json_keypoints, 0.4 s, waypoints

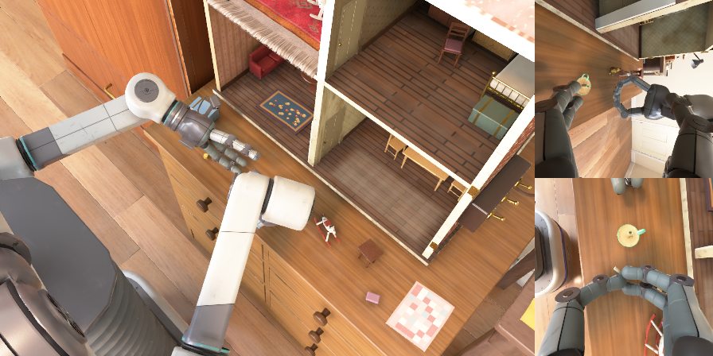R 505 -129 34, 22 39 -89, 97 -5 22, 0, tips 0 -6 129, 12 6 130, -12 5 130. L 514 -39 109, 31 -85 -42, -6 -46 89, 118, tips 0 68 145, 12 -67 147, -12 -67 147. Camera 176 -462 948, 35 37 -86, 71 -70 -1
{"right": {"points": [478.6, -175.6, 141.0, 495.6, -128.5, 31.5, 515.1, -129.5, 35.9], "thumb": [0.0, -5.8, 128.6], "index": [11.5, 5.9, 129.9], "middle": [-11.5, 4.9, 129.7]}, "left": {"points": [476.7, 63.2, 159.5, 509.9, -70.8, 170.1, 517.9, -7.4, 47.7], "thumb": [0.0, 68.1, 145.4], "index": [11.5, -67.1, 146.6], "middle": [-11.5, -67.1, 146.6]}}

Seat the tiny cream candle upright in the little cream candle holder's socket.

{"right": {"points": [468.6, -189.9, 134.3, 499.9, -127.9, 35.9, 514.1, -119.9, 47.4], "thumb": [0.0, -3.8, 127.4], "index": [11.5, 3.3, 129.5], "middle": [-11.5, 4.8, 129.5]}, "left": {"points": [490.9, 36.8, 140.0, 525.1, -96.9, 149.7, 531.6, -33.0, 27.6], "thumb": [0.0, 67.9, 145.1], "index": [11.5, -67.5, 146.5], "middle": [-11.5, -67.5, 146.5]}}
